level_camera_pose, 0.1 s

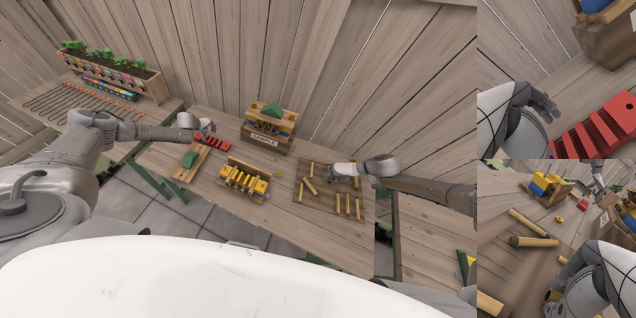R 473 746 365, -4 100 1, -93 -4 38, 7, tips 16 34 134, 18 65 135, 6 47 74, -11 44 65. L -174 711 645, 2 100 3, -46 4 -89, 68, tips 12 -9 134, 25 -94 135, 7 -93 135, -11 -43 72. Base. Camera 771, 0 83 55, 100 0 0
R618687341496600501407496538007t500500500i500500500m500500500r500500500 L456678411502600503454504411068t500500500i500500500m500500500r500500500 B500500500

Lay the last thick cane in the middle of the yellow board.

R618685341496600501407496538000t502521493i503479492m500500498r500501498 Li500501500
